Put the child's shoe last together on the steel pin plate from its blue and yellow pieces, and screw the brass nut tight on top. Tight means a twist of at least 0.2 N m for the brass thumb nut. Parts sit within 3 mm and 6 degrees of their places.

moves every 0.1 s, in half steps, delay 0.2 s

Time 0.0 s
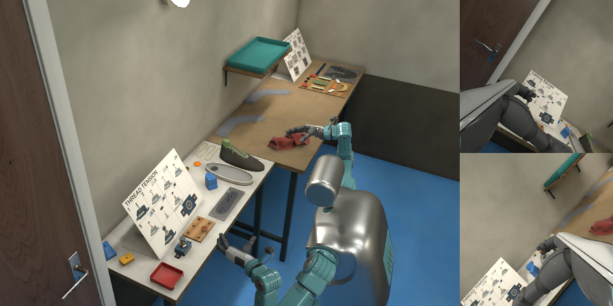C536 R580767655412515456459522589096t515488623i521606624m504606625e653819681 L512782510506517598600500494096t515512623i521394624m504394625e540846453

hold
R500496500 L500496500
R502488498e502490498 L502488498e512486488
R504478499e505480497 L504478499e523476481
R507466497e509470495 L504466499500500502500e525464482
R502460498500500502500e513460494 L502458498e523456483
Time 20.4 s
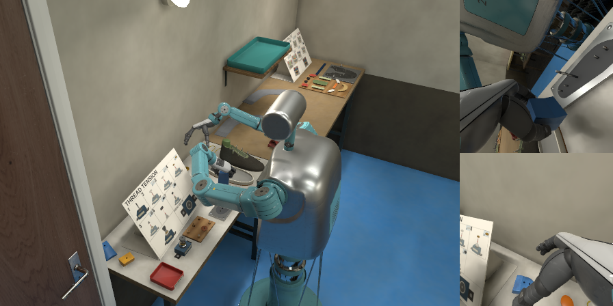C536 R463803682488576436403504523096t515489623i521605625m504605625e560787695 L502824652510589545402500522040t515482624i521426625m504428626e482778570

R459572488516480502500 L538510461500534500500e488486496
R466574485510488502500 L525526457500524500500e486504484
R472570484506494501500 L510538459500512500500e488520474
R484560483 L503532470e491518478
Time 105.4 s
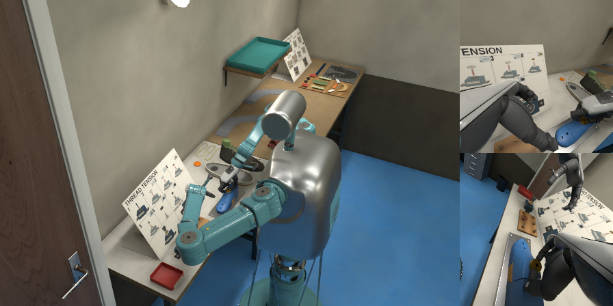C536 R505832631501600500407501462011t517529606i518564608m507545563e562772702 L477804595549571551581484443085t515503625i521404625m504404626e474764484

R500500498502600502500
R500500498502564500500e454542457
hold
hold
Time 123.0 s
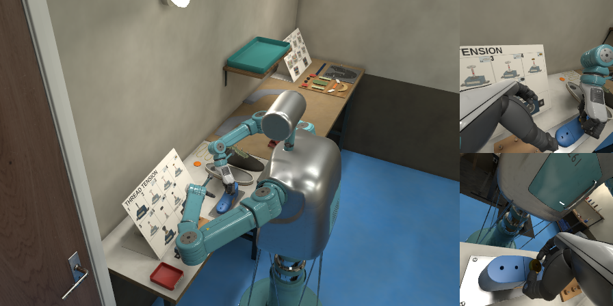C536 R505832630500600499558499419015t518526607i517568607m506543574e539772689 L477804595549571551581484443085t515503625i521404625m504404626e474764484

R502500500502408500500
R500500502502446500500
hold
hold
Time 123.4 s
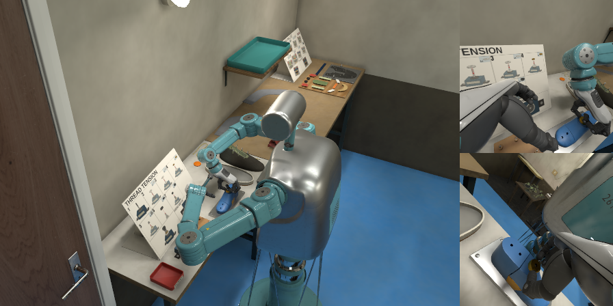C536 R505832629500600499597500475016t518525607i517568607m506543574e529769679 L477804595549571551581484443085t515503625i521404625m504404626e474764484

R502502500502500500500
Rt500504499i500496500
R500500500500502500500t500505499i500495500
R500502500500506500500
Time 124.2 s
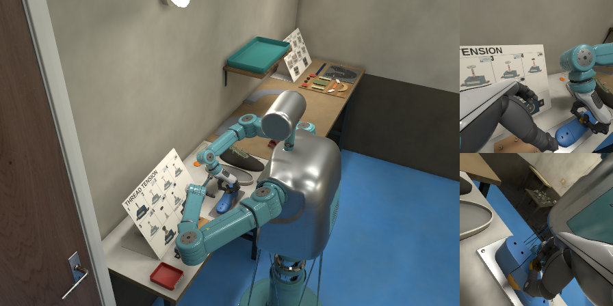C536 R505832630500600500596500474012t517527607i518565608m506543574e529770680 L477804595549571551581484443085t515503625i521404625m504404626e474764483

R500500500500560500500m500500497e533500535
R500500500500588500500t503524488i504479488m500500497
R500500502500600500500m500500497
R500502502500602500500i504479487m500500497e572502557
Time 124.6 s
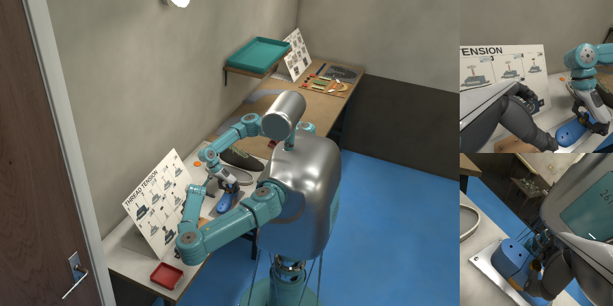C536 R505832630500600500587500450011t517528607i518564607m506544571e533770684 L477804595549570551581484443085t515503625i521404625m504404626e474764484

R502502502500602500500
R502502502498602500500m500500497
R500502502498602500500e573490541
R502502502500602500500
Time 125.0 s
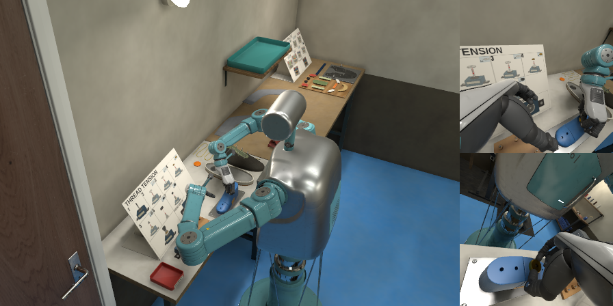C536 R504832630500600501521501402010t517529607i518564608m506544567e551770698 L477804595549570551581484443085t515503625i521404625m504404626e474764483

R502502500500598500500t504523487m500501498e561504523
R502502500498594500500e561546509
R504502501498594500500e557572495
R504502501500596500500
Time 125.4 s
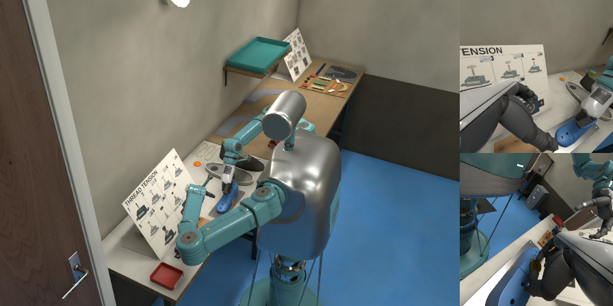C536 R504832630501600501450501413011t517529607i518564608m506544564e564773703 L477804595549570551581484443085t515503625i521404625m504404626e474764483

R502502500500588502500
R502502500500576502500
R502500500500564500500
R502500500500550500500
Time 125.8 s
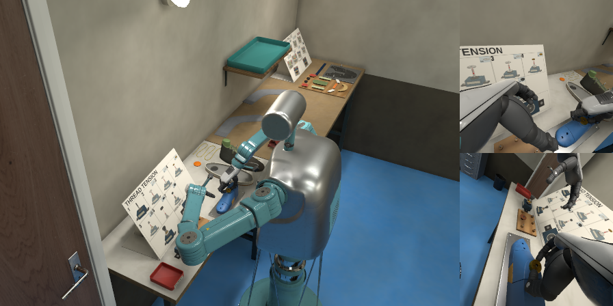C536 R505832630500600500408500462011t516529607i518564608m506545563e569785699 L477804595549571551581484443085t515503625i521404625m504404626e474764483

R502500500500530500500
R502500500502512500500
hold
hold
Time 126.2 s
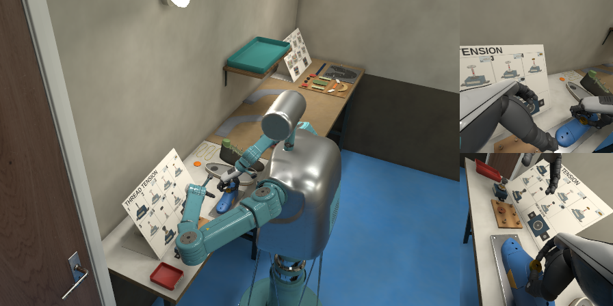C536 R505832630500600499400500490011t515529607i518564608m506545563e567790696 L477804595549571551581484443085t515503625i521404625m504404626e474764484

R500500502500510500500
R500500502500520500500
R502500502500524500500
R502500502500524500500
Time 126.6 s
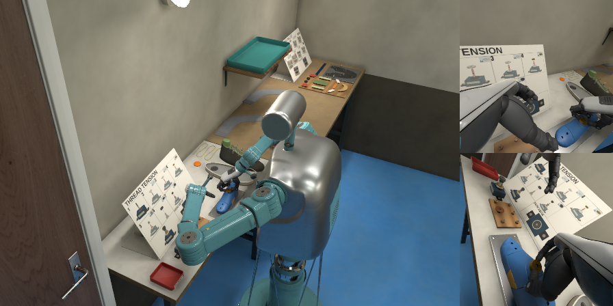C536 R505832630500600499400500495011t515529607i518564608m506545563e566791695 L477804595549571551581484443085t515503625i521404625m504404626e474764484

R502500502502516498500
hold
Rt507523487
R502500502500502500500
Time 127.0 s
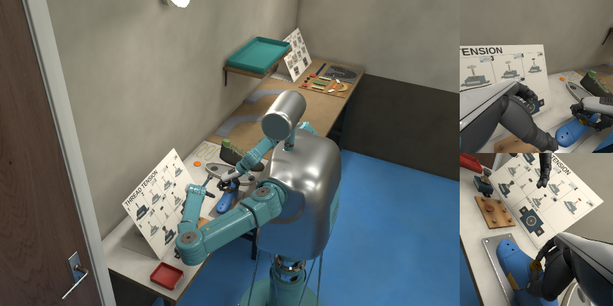C536 R505832630500600500400500507011t514529607i518564608m506545563e565794693 L477804595549571551581484443085t515503625i521404625m504404626e474764484

R500500500500500500500
hold
hold
Rt508523486i504479487
Rt507521489i503481489
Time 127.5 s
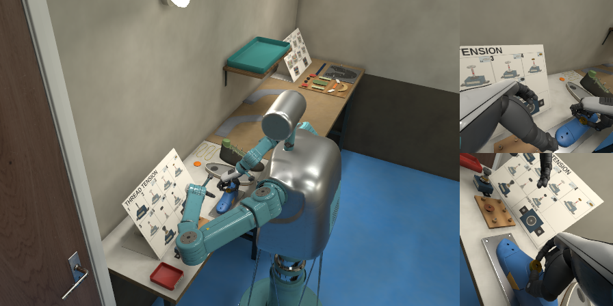C536 R505832630500600500400500507011t514529607i518564608m506545563e565793693 L477804595549571551581484443085t515503625i521404625m504404626e474764484

Rt503509496i501492496
Rt499500500i499500500
Rt498499500i497501500
Rt499498500i499502500
R500500500t500497500i499503500
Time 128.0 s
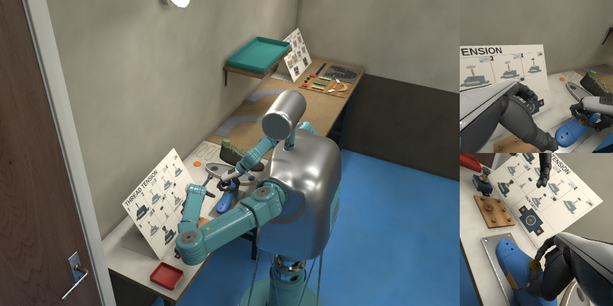C536 R505832631500600500400500507011t515528607i519565608m506545563e565794693 L477804595549571551581484443085t515503625i521404625m504404626e474764484

Rt500496501i499503500
Rt499497500
Rt501500499m500499505
Rt502501499m500500506
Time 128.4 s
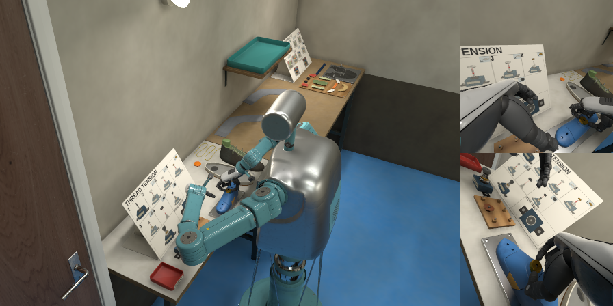C536 R505832630500600500400500507016t514525607i518568608m506545563e565794693 L477804595549571551581484443085t515503625i521404625m504404626e474764484

Rt503501499i500500499m500500506
Rm500500506
Rm500499505
Rt500498500i499502500
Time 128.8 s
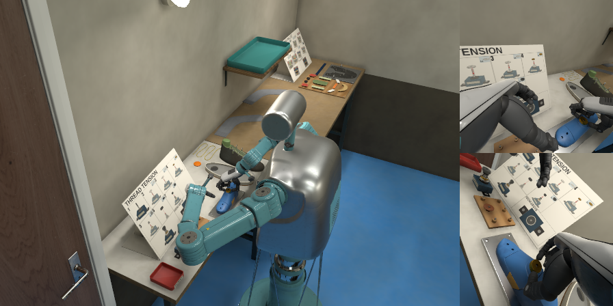C536 R505832630500600500400500507016t516525607i518568608m506544570e565794693 L477804595549571551581484443085t515503625i521404625m504404626e474764484

R500488500500502500500t500493500i499507500
R500474502t498488505i498513505
R500454502t499487509i499511508
R500440500i499509508
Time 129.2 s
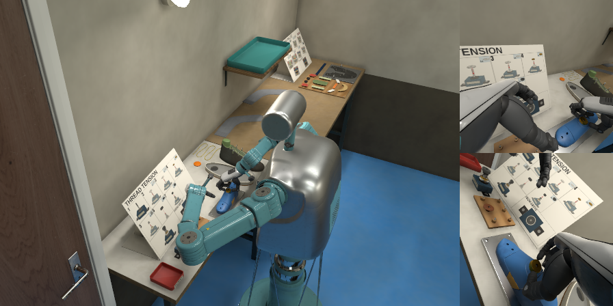C536 R505831631500600500400500508019t517523606i517571608m506543574e564793693 L477804595549571551581484443085t515503625i521404625m504404626e474764484

R498448500t499495504
R498472500i500502501
hold
hold
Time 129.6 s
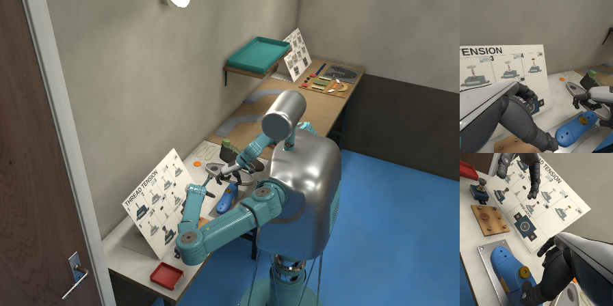C536 R505820631500600500400500508039t515510615i515584617m506543574e560790693 L477804595549571551581484443085t515503625i521404625m504404626e474764484

hold
R489490519500496500500
R478478539500492500500
R471468556500484500500
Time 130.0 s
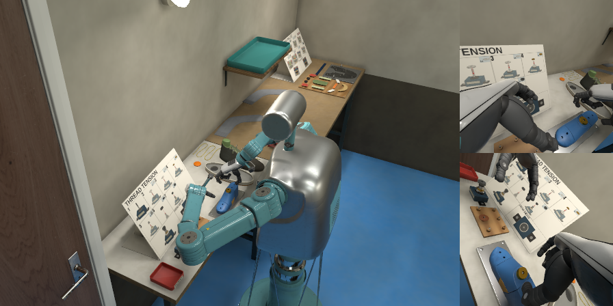C536 R504819631500600500400500508040t515509615i515585616m506543574e560789694 L477804595549571551581484443085t515503625i521404625m504404626e474764484

R466462564500478500500
R463460567500478500500
R463460567500478500500
R467464560500480500500e519458519
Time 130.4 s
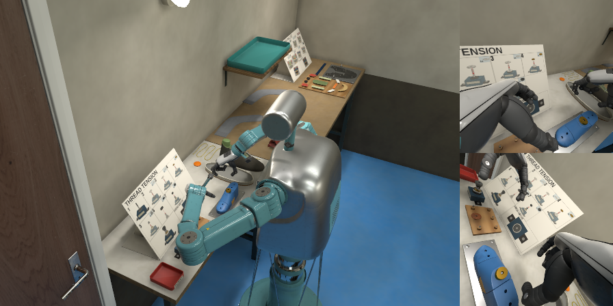C536 R499813641500600500400500497040t515509615i515585616m506543574e565781700 L477804595549571551581484443085t515503625i521404625m504404626e474764484

R472470548500486500500
R483482530
R492492513
hold
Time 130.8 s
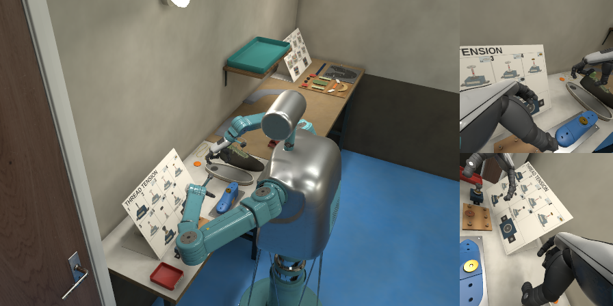C536 R491805654500600500401501483040t515509615i515585616m506543574e569773704 L477804595549571551581484443085t515503625i521404625m504404626e474764483

hold
hold
hold
hold
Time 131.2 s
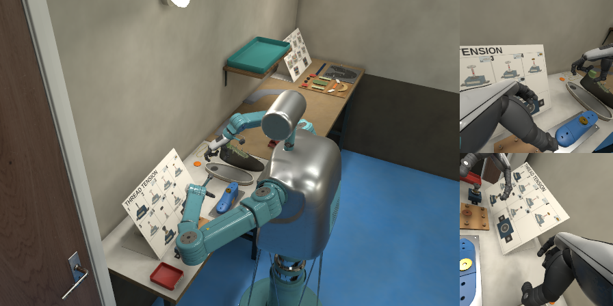C536 R490804656500600500402500483040t515509615i515585616m506543574e570772705 L477804595549571551581484443085t515503625i521404625m504404626e474764483

hold
hold
hold
hold
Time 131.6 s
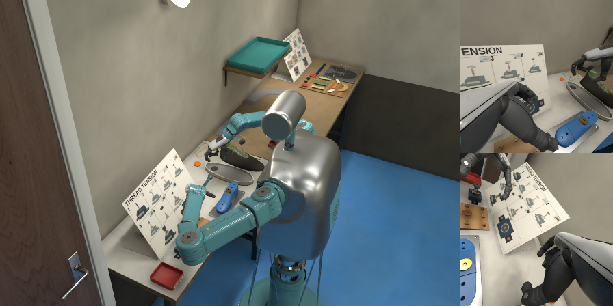C536 R490804655500600500402500483040t515509615i515585616m506543574e570772705 L477804595549571551581484443085t515503625i521404625m504404626e474764484

hold
hold
hold
hold
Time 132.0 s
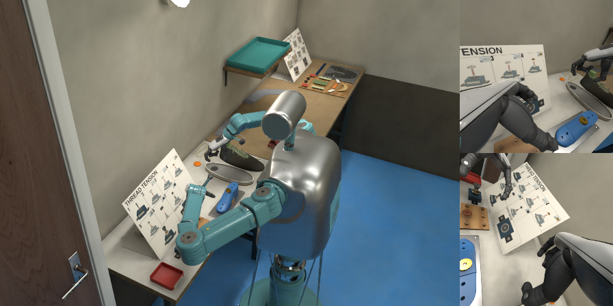C536 R490804655500600500402500483040t515509615i515585616m506543574e570772705 L477804595549571551581484443085t515503625i521404625m504404626e474764484

done
